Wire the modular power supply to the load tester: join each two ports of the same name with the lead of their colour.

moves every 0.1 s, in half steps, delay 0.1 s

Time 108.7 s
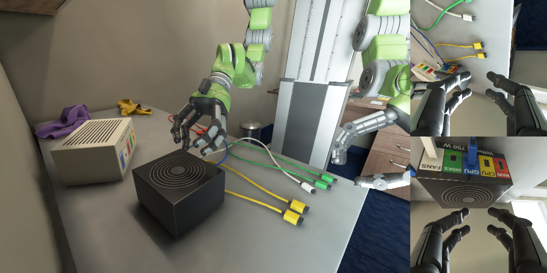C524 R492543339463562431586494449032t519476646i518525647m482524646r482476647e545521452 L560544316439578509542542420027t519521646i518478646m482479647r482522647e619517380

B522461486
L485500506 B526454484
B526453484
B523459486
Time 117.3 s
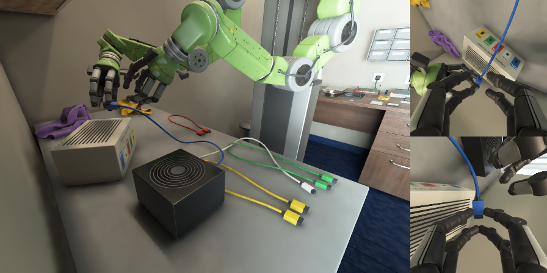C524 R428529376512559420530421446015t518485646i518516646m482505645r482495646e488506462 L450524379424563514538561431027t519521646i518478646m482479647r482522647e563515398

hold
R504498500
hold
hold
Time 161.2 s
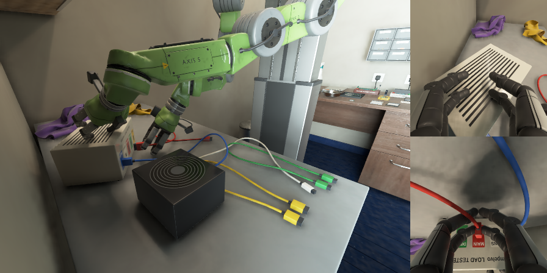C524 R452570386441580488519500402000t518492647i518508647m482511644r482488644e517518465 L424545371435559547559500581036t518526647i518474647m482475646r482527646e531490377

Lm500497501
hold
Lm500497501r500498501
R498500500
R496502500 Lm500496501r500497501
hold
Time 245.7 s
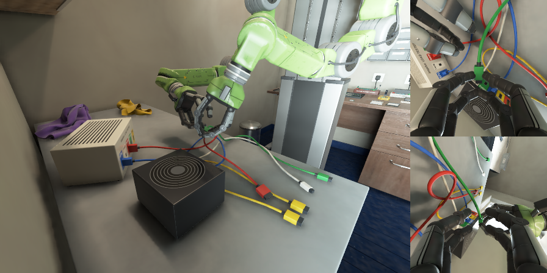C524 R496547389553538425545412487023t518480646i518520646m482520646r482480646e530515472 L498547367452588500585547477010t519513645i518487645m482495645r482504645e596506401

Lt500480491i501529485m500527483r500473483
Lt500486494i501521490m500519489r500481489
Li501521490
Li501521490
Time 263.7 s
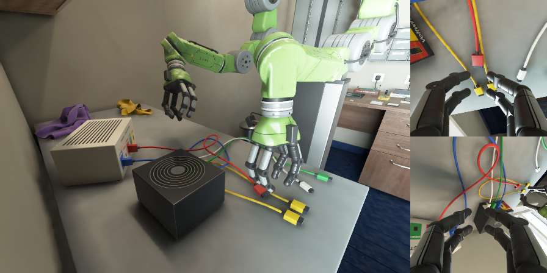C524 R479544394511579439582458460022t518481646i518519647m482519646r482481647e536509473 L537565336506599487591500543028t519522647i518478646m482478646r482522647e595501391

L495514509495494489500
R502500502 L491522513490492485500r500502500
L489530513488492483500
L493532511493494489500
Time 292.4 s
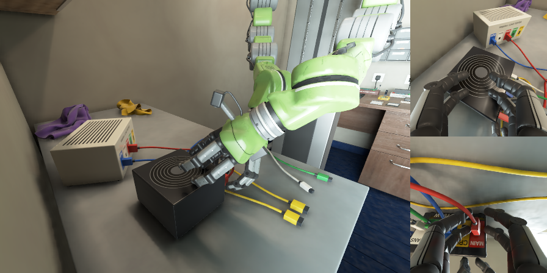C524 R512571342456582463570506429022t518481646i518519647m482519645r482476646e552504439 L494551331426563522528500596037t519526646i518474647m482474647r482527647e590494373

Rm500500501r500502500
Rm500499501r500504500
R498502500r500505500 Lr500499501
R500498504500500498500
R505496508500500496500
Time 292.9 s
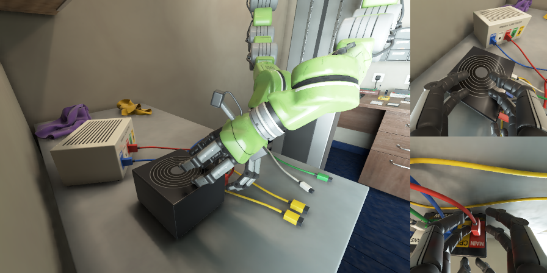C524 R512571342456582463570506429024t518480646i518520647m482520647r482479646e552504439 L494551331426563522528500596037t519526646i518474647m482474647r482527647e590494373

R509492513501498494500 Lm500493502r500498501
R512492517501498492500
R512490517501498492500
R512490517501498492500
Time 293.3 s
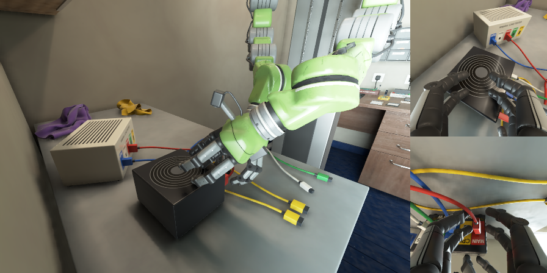C524 R515568346460584463571503430024t518480646i518520647m482520647r482480646e552505443 L494551331426563522528500596037t519526646i518474647m482474647r482527647e590494373

R512492517501498494500
R509494513501498494500 Lr500497501
R507496511501498494500
R505496508502498496500 Lm500492501
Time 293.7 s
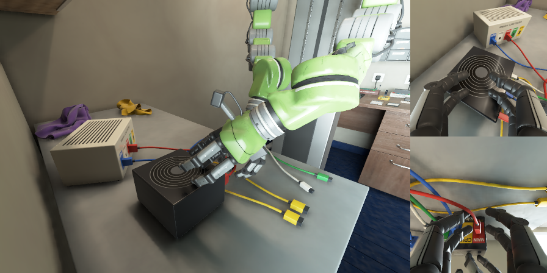C524 R518566349464586463573500431025t518479647i518520647m482520647r482480646e553506447 L494551331426563522528500596037t519526646i518474647m482474647r482527647e590494373

R503498506
R500498502
hold
R498502498500500498500
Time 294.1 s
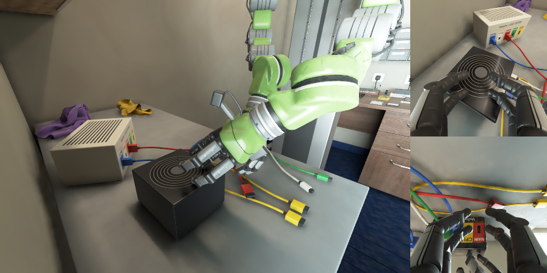C524 R519565350465586463573500432025t518480647i518520647m482520647r482480646e553506449 L494551331426563522528500596037t519526646i518474647m482473646r482526647e590494373

Lm500494502
hold
hold
hold
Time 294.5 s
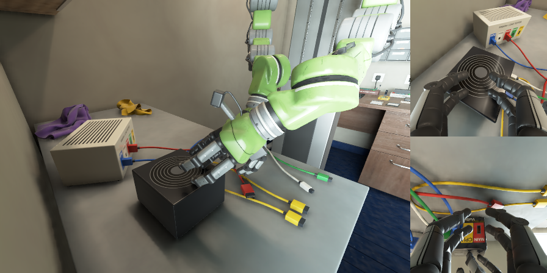C524 R519566350466586463573499432025t518480647i518520647m482520647r482480646e553506449 L494551331426563522528500596037t519526646i518474647m482473646r482526647e590494373

hold
R500492502 L501512506498502498500
R504482504502498500500 L503492506494504499500m500494502
R507474505504494500500 L506458501486510502500
R511470505504488500500 L516426496479516506500m500499500
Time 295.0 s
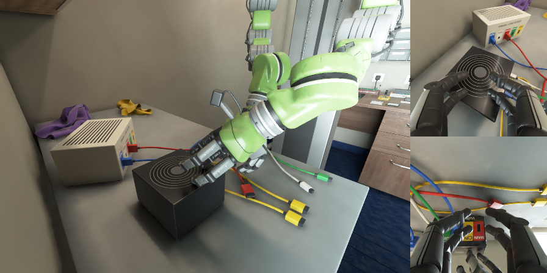C524 R519564350466587463574499432025t518480647i518520647m482520647r482480646e553505450 L494551331427564522529501596037t519526646i518474647m482470648r482525647e590495374

R515464504506482499500 L541436491465526510500m500504499r500501499
R514468502510478499500 L563468487451536513500m500505498
R509478491512470499500 L572492482445542514500m500505499r500502499
R506492481514464496500 L572504476443542512500
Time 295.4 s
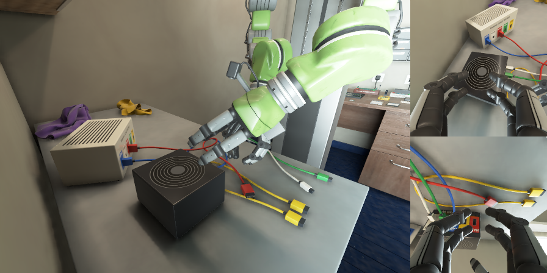C524 R522557351471589463581502442025t518480646i518520647m482520647r482480646e553503450 L502540329426565519544526586037t519526646i518474647m482471647r482525647e597496378

R503502475514460496500 L570510474443542512500
R503504475512458497500 L570508476443542510500
R504506477510458497500 L570506480443542510500
R506504477508458495500 L570504482445542508500
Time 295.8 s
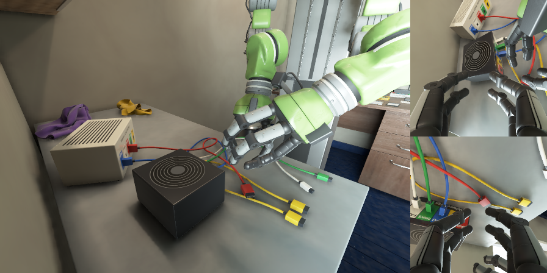C524 R523557345483593466595505468025t518480646i518520647m482520647r482480646e550499443 L517541323425565514562560550037t519526646i518474647m482474647r482526646e605502380

R504502479508460495500 L572506480445542508500
R504504479506462495500 L570506478445542508500
R504506479504464496500 L570508478442542506500
R502506482504468498500 L570506478442542504500
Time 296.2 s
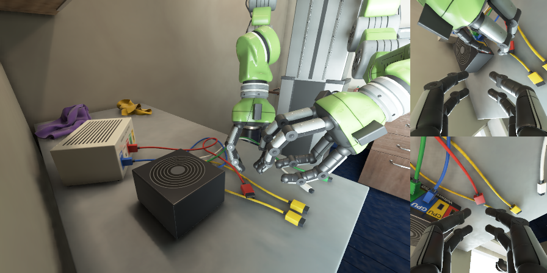C524 R524558340496595468600503497025t518480646i518520647m482520647r482480646e546495435 L532542318425565510566575502037t519526646i518474647m482474647r482526646e612506382

R503508488502472498500 L570506480444542504500
R503512492502478498500 L568506480444542504500
R502514496502484498500 L564506481448538504500
R500512496500488498500 L559504484452534501500
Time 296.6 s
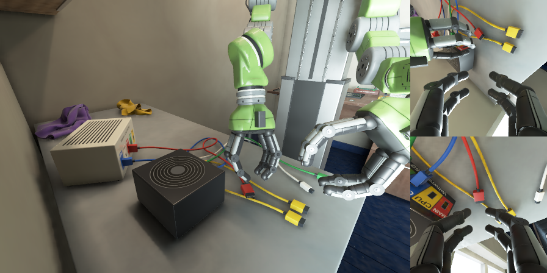C524 R525561337505596471598501518025t518480646i518520647m482520647r482480646e543492429 L547544313425566505556567452037t519526646i518474647m482474647r482526646e618510384

R500514500498492498500 L551504486460530500500
R500512502 L539502490466524500500
R500508504500498500500 L527500493476518501500
L520500496484512500500
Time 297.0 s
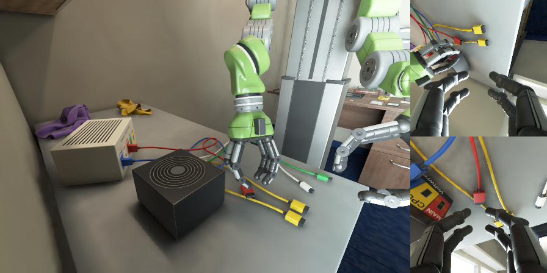C524 R525564336507595471597500525025t518480646i518520647m482520647r482480646e542492428 L558545309425566502541548423037t519526646i518474647m482474647r482526646e621512384

hold
hold
R500498502 L500498504500500500500
hold
R500500504t500498500i500502500m500502500r500497500
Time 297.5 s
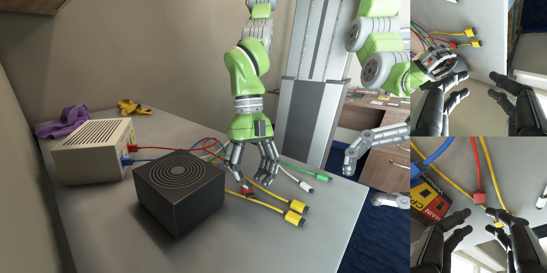C524 R525565336508596472597500525025t518480646i518520647m482520647r482480646e542492427 L561545309425566501536543417037t519526646i518474647m482474647r482526646e622512384

R503512512500502500500
R508526517500504500500
R508536515
R503538508498502500500
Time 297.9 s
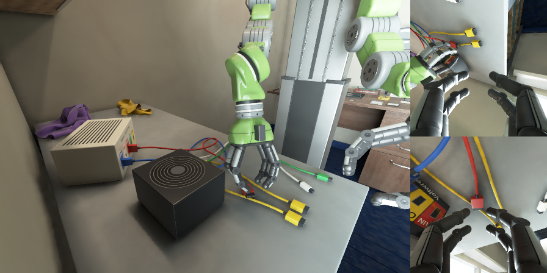C524 R526568338507596472597500524028t518478647i518522647m482522647r482478646e543494429 L561545309425566501536543417037t519526646i518474647m482474647r482526646e622512384

R500532504
R500520504
hold
R500502504
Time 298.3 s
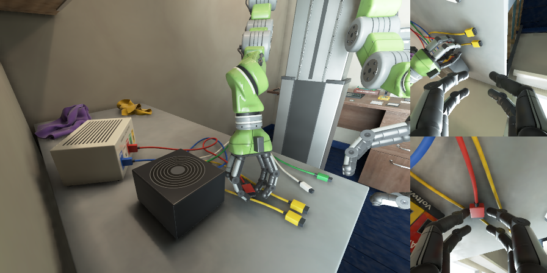C524 R526574338507595471597500523028t518478646i518522647m482522647r482477646e543496429 L561545309425566501536543417037t519526646i518474647m482474647r482526646e622512384

hold
hold
Rt500502501i500496500m500497500r500502501 Lt500498500i500503500m500503500r500497500
Rt500504501i500494500m500495500r500504501 Lt500496500i500505500m500506500r500495500
Rt500505500i500494500m500495500r500505500 Lt500496500i500505500
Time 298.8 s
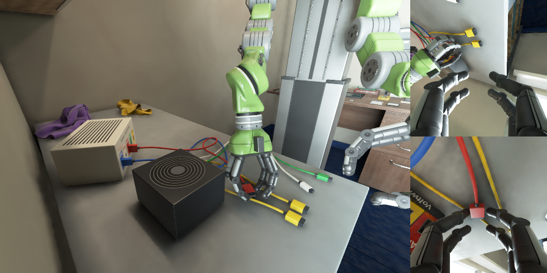C524 R526574338507595471597500523027t518478646i518521647m482521647r482478647e543496429 L561545309425566501536543417036t519526646i518474647m482475647r482526646e622512384

Rt500506500i500494500m500495500r500506500 Lt500496500i500504500r500496500
Rt500502499i500499499m500495500r500506499 Lt500494498i500510497m500510497r500491497
Rm500495500r500506500 Lt500499500i500501500m500501500r500499500
Rm500495500r500506500 Lt500496499i500507498m500506498r500494498
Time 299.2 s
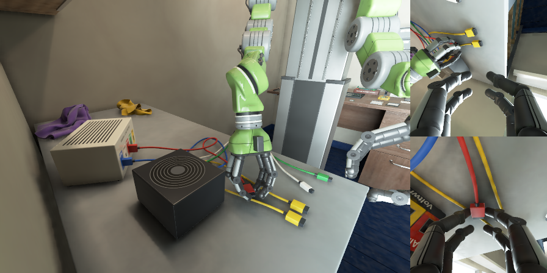C524 R526574338506595471597501523022t518480648i518518648m482515647r482484647e543496429 L561545309425566501536543417023t519520646i518481646m482482646r482519646e622512384

Rm500495500r500505500 Lt500501501i500496501m500496501r500503501
Rt500501500m500495500r500506500 L500498502m500496501
Rm500495500r500506500
Rm500494500r500506500 Li500498501r500502501
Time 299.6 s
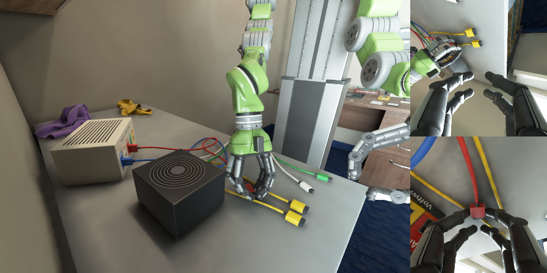C524 R526574338506595471597500523023t518479647i518519647m482510647r482490647e543496429 L561545309425566501536543417021t519519646i518482646m482482646r482518646e622512384

Rm500494500r500506500
Rm500493499r500507499
Rt500507498i500491497m500489495r500511495
Rt500521491i500472487m500471482r500529482
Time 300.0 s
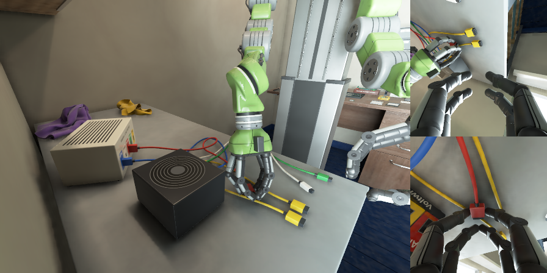C524 R526574338506595471597500523023t518479647i518518647m482507648r482494648e543496429 L561545309425566501536543417024t519519646i518480647m482480647r482520647e622512384

Rt500532484i500459475m500458467r500542467
R502500504t501535480i500456470m500455461r500545461
R502488504500502498500t501534481m500456462
R501474506500506498500r500544462
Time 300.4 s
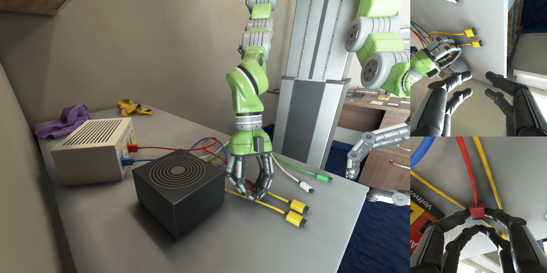C524 R526574338507595471597500523018t518481646i518516646m482505647r482496647e543496429 L561545309425566501536543417024t519519646i518480647m482480647r482520647e622512384

R495458509498516496500m500456463
R488454517495528494500
R481462526491540493500
R475476531489548491500 L499498506
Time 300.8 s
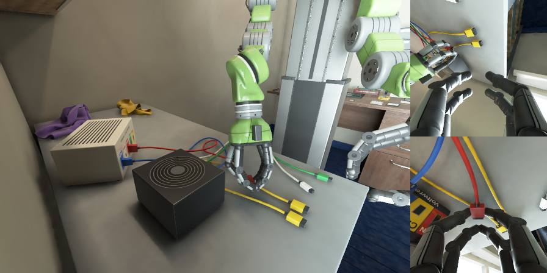C524 R525567339505595469599498511018t519482646i518516646m482505647r482496647e544496433 L561545308425566501536543417024t519519646i518480647m482480647r482520647e622512384

R473484533489550491500 L492500517504500502500
R475484531489550489500 L483502532511500505500
R475484531487550487500 L472506553517500508500
R473484531487550487500 L463508570521500510500
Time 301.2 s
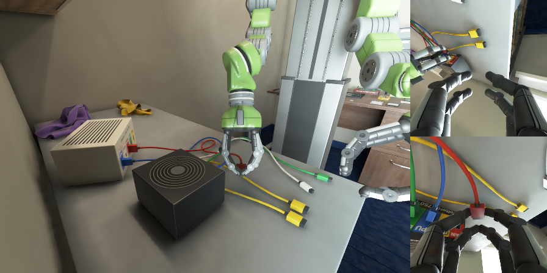C524 R520563345499592460597491476018t519482646i518516646m482505647r482496647e545501444 L559545312424565503536546419024t519519646i518480647m482480647r482520647e622513385

R473484531486550485500 L457510583527500511500
R473484531484548484500 L452510592531500511500
R473486533482546484500 L450512594531500511500
R475486531482546484500 L450512594531502511500
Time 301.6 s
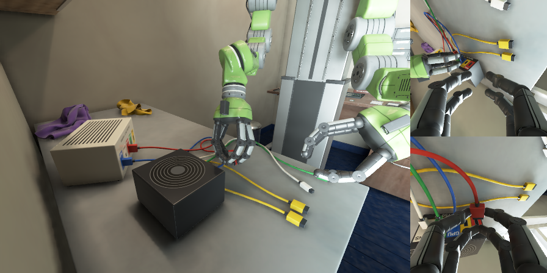C524 R514559351492587452580477445018t519482646i518516646m482505647r482496647e546504453 L550548329419557515532563430024t519519646i518480647m482480647r482520647e622515394

R477486527484542484500 L450512592533502510500
R481486524486536485500 L451512590531502511500
R482490522489530487500 L455514583529504509500
R486492518489524489500 L458514573525504507500
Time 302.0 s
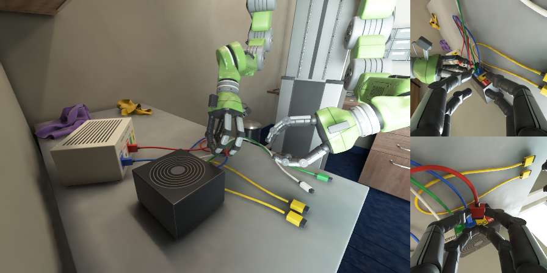C524 R509556357487583445556461427018t519482646i518516646m482505647r482496647e548506462 L539550348416547527527580446024t519520646i518480647m482480647r482520647e622518402

R491494513491518493500 L458514555519502504500
R495494509494512497500 L462514536512502503500
R497498506498506498500 L470512521
R498498502 L479508512502500502500
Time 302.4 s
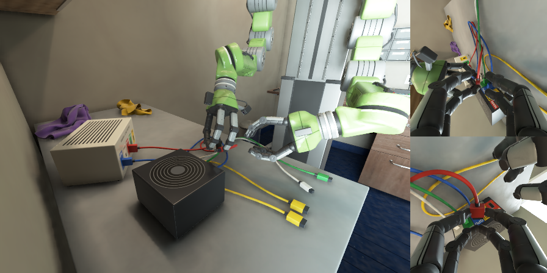C524 R506555359484580442543453423018t519482646i518516646m482505647r482496647e549507465 L529553361415539535523588458024t519520646i518480647m482480647r482520647e621519405

L489504507
hold
hold
hold
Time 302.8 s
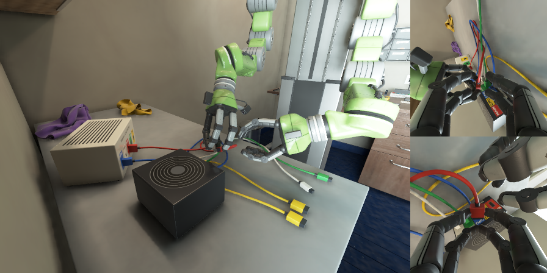C524 R506555359483580442542453423018t519482646i518516646m482505647r482496647e549507465 L526555362415538536522588459024t519520646i518480647m482480647r482520647e620519404

hold
hold
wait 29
L489504511500500498500
L478510519498500496500
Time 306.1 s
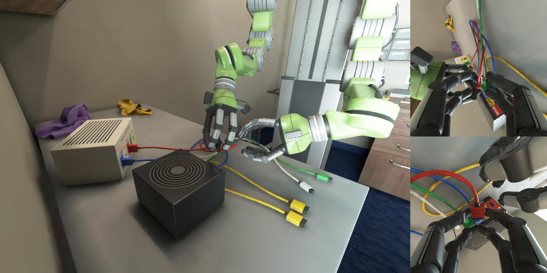C524 R506555359483580442542453423018t519482646i518516646m482505647r482496647e549507465 L526555362415538536523588459024t519520646i518480647m482480647r482520647e620519404

L470514521
L468512518
L473510515
L483508510
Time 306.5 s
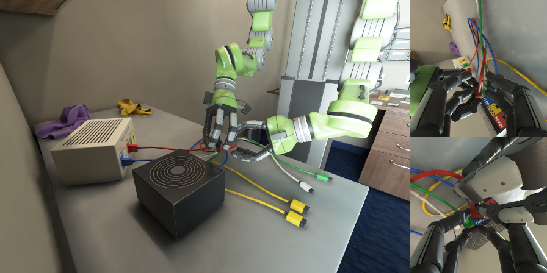C524 R506555359483580442542453423018t519482646i518516646m482505647r482496647e549507465 L519557366416540536524588458024t519519646i518480647m482480647r482520647e619520404

L492504505
hold
hold
hold
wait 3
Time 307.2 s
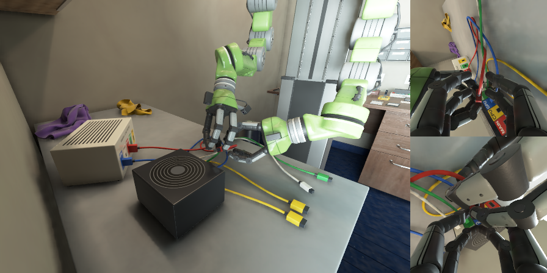C524 R506555359483580442542453423018t519482646i518516646m482505647r482496647e549507465 L518558367415540535524588458024t519520646i518480647m482480647r482520647e618520404

Lt500495500i500507500m500507500r500493500
Lt500488500i500510500m500518493r500482493
Li500510500m500518493r500482493
Lt500494500i500507500m500517492r500483492
Lm500517491r500483491
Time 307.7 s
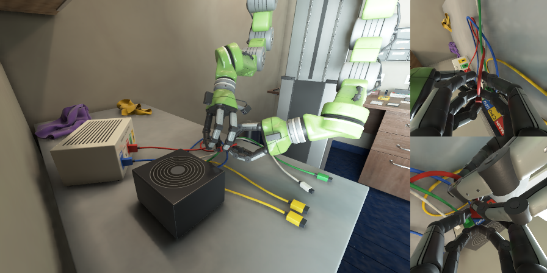C524 R506555359483580442542453423018t519482646i518516646m482505647r482496647e549507465 L518558367415540535524588458004t519509646i518489647m482491643r482510644e618520404

hold
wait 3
Rt500518493i500475489m500474485r500526485
Rt499500500i500499500m500499500r500501500
Rt500499500i500501500m500501500r500499500
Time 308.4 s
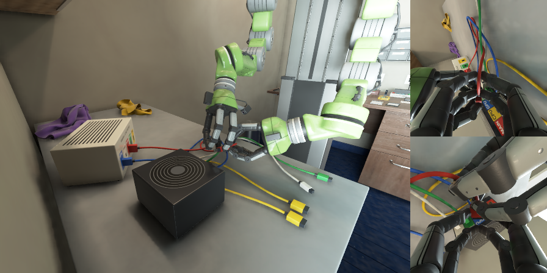C524 R506555359483580442542453423019t519481646i518516646m482505647r482495647e549507465 L518558367416540536524588458001t519508646i518492647m482491643r482510643e618520404

Rt500499500i500501500
Rt500498499i500501499m500501499r500499499
Ri500501499m500502499r500498499
Rt500491500i500508499m500511499r500489499
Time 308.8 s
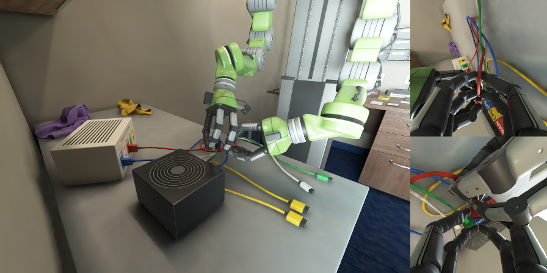C524 R506555359483580442542453423024t519479646i518519646m482508647r482493647e549507465 L518559367416540536524588458001t519508646i518492647m482491643r482510643e618520404

Rt500491501i500511500m500518500r500482500
Rt500494501i500511501m500516500r500484500
Rt500499501i500504501
R503492508t500502501i500498501
